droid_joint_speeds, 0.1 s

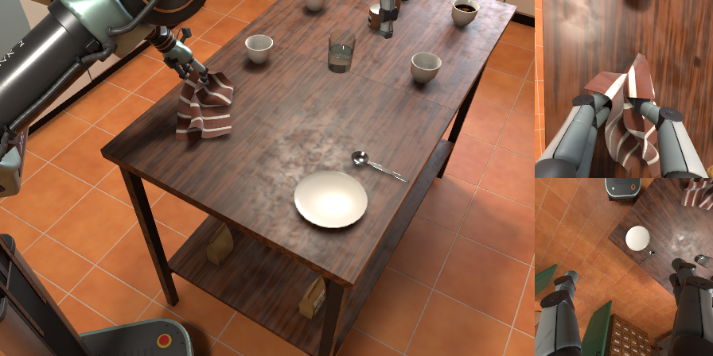R joints 110 -20 6 8 -115 -68, 623 -14 592, 0 0 -100, 0 100 0, 126, tips 0 -75 146, 12 74 147, -12 74 147. L joints -30 60 92 58 -32 142, 403 535 66, 49 0 -87, 66 -66 37, 0, tips 0 12 146, 12 -6 148, -12 -6 148. Torso joints 941. Camera 357 -608 951, 13 64 -76, 98 -21 -1

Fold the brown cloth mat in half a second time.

[0.01, 0.00, -0.02, 0.00, 0.01, 0.00, 0.00, 0.000, 0.000, 0.000, 0.000, 0.000, 0.000, 0.000, 0.000, 0.000, -0.01, -0.01, -0.03, 0.03, 0.02, -0.05, 1.00, 0.000, 0.000, 0.000, 0.000, 0.000, 0.000, 0.000, 0.000, 0.000, 0.000]
